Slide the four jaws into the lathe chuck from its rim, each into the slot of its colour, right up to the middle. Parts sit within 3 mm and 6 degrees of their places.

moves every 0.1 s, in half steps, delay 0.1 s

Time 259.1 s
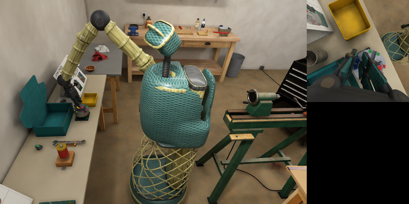C537 R366734544516596523580501440020e425582548

hold
R502498500
R505496497500504500500
R509492496500508500500e507494487
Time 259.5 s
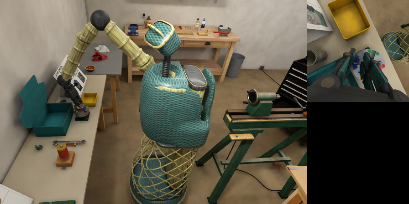C537 R367734544516596522580500440024e426582548

R512494493e510492476
R515496487e511492472
R516500485e509494478
R518500486
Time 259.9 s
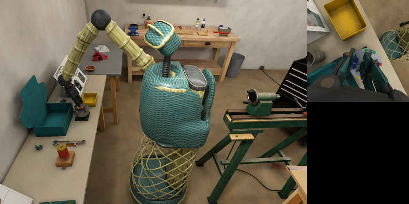C537 R369733542517596521578500437024e428580544

R515500487
R512500491
hold
hold
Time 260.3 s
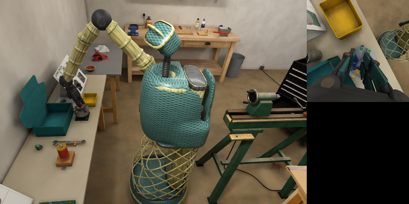C537 R372733540517596522578500437024e429579541

R500486500
R499474498
R492472484500490500500
R483478465500478500503
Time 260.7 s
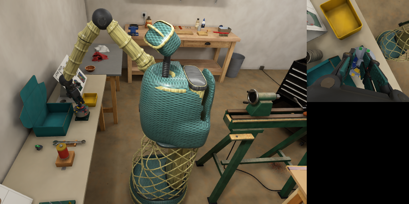C537 R372731540517596522578500437024e431578542

R468476437500460500500e502500482
R457474412500446500509e500504475
R452480400500440500500e493512468
R450492398500438500506e485520466
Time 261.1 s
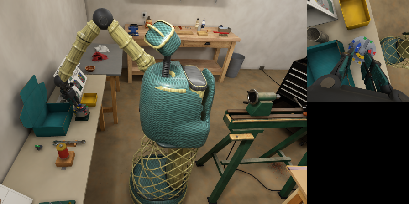C537 R367725529512596525590500456030e432577538

R447500395500438500500e480526464
R447504395498438500500e475530467
R447508395498438500500e472534469
R447508395500438502500e472536471
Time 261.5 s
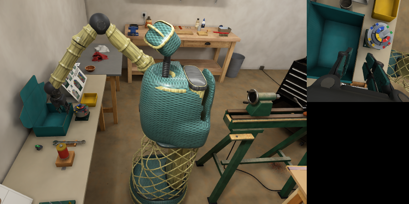C537 R356724507500596528600500501040e428583530

R447512395500438502500
R446516397498438500503
R445522401498438500500e461552481
R444530405498438501500e459558484
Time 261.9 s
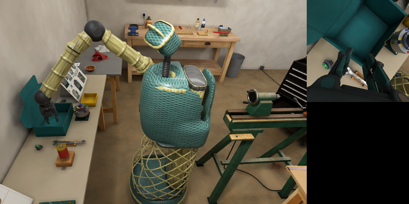C537 R344726484488596525589499546040e421592523

R445542409498438501500e454566485
R444552415498438501500e452574487
R449558430498442501500e455574491
R457556445500450502500e460570495
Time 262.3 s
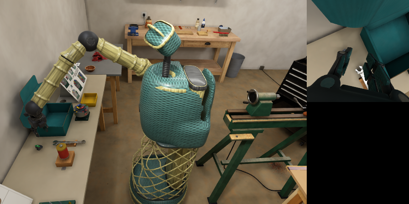C537 R331734461478596515554499584043e411606520

R469540464500466502500
R482524479498480501500
R494510492
R497504497500496502500
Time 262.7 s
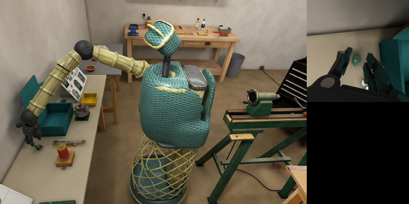C537 R324743452474596509529499596043e405618519

hold
hold
hold
hold
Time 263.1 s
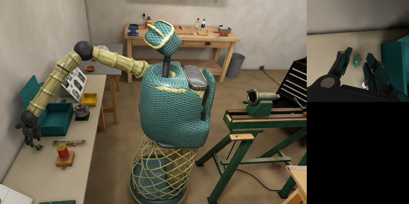C537 R323744452473596508527500596043e404618519

hold
R502512500498500500484
R504526501
R502534500
R502534500
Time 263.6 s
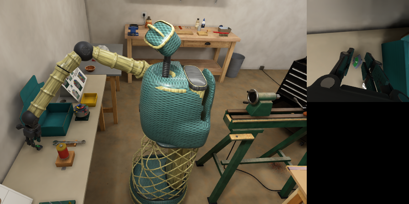C537 R324747452473596507527500596026e404620519

R502526499
R500514500
R500506500
hold
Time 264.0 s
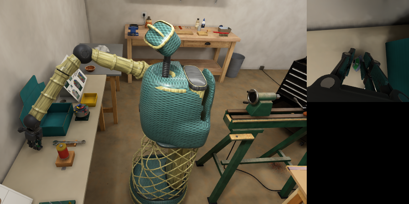C537 R324752452474596507527500596027e403623517

hold
R500500500500498500473
hold
R500500502500500500500
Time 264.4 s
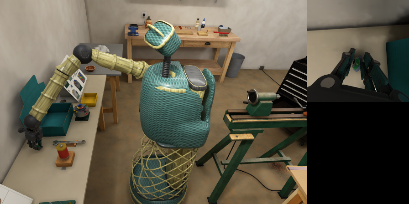C537 R324753452473596507527500596024e403623517

hold
R500498500
R502492500
R502484500
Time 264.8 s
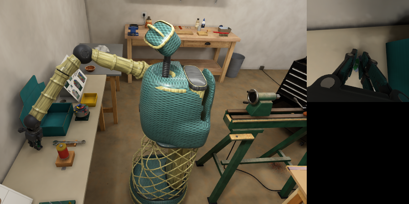C537 R324753452473596507527500596016e403623517

R500472500e502488511
R500464500e503484513
R500462500
R500470498
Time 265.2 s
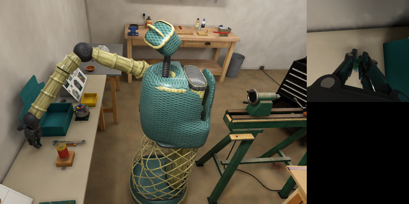C537 R324748452473596507527500596016e404620519

R500482498
hold
hold
hold
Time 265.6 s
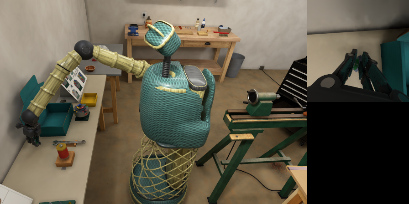C537 R324744452473596507527500596016e405618519

R508488508500502500500
R519476517
R533454533500506500500
R548438548500508500500e532428538
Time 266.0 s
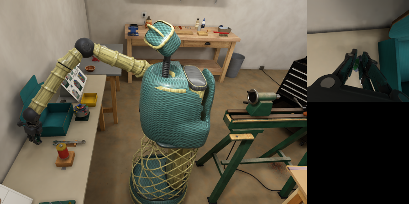C537 R326741454473596507528501596016e406614521

R557426563500510498500e541416551
R562426570500510498500e547414552
R564434579502510499500e551418555
R566444585502510499500e554424558
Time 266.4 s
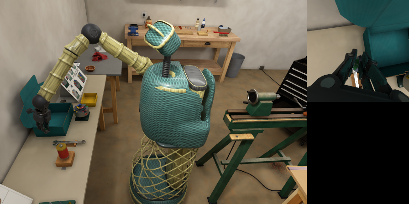C537 R339726468473596509535501594016e415597530

R565456591500510498500e554432560
R563464597500510498500e551438561
R562476603500510498500e549446561
R562484603500510498500e548452558
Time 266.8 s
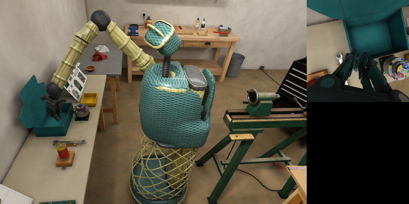C537 R352717489474596511541501591016e427581543

R562488605500510498500e548458558
R559490606502510499500e548462557
R559494606502510499500e549466555
R559496606500510498500e549468555
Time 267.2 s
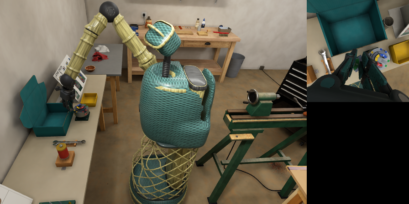C537 R364715509475596512547501588016e438571555

R559498608500510498500e547472552
R557502606502510499500e546476548
R555514605502510499500e538482538
R550528600502512499500e524488522
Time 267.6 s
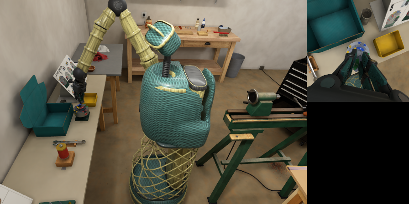C537 R378715535477596514554501584016e449564567

R531548577500514498500
R512562552500514498500
R500554525
R498532508502504500500
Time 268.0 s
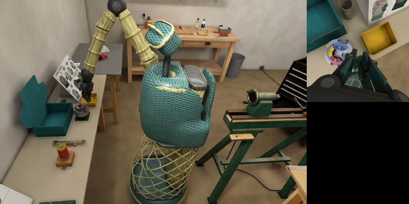C537 R383725549479596516561501579016e448565566

R500512502
R500504500
hold
R500500500
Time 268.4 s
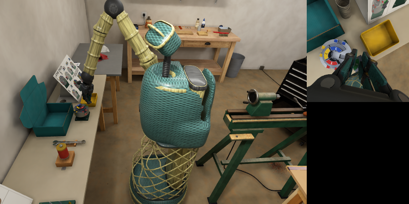C537 R383729550479596517562500578016e444567560

hold
hold
hold
hold
R499508498e492506498
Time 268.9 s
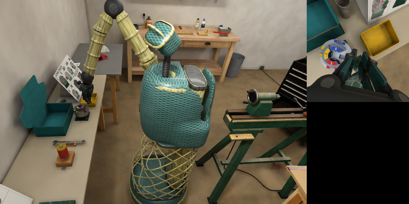C537 R383730550479596517562500578016e444567560

R497514495e485510492
R497516493
R497512493
R496506493
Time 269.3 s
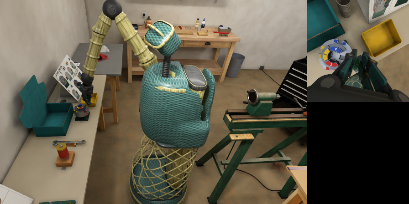C537 R382732550479596517562500578016e442568558

R495502495
R497502497
R497502497
R497502495
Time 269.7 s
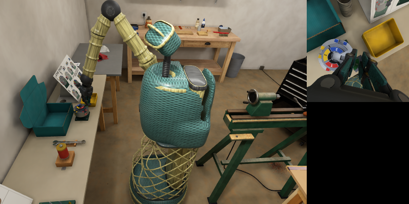C537 R381733549479596517562499578016e440569557

R497504495
R496502493
R497500495
R499498498
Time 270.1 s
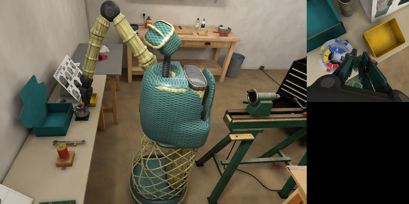C537 R381734548479596517562500578016e440570555

hold
hold
R497498493
R493498488
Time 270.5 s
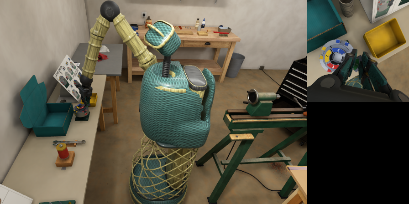C537 R381734548479596517562500578016e440570555

R491498488
R490500489500500500510
R496500493500500500508
R499498496
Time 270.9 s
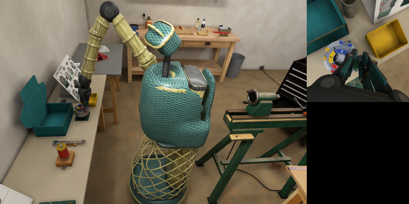C537 R379734546479596517562500578021e439571555

hold
hold
R499496498
R495492495500502500500
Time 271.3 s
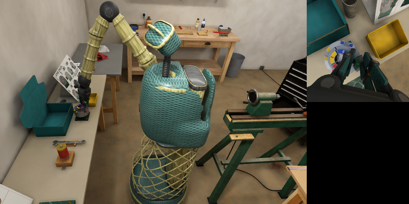C537 R378734545479596517562500578024e439571555

R492494490
R489498485
R486500482
R486500482
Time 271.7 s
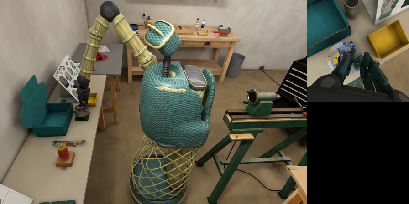C537 R377733543479596517563500578024e438571556

R489500485e493504494
R492500490e495504495
R495500495500500502500e499502498
Re500502498
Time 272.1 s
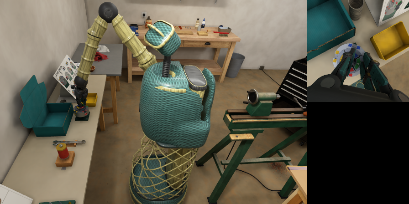C537 R374733540479596517563500578024e437572555

hold
hold
R500488500
R502474500
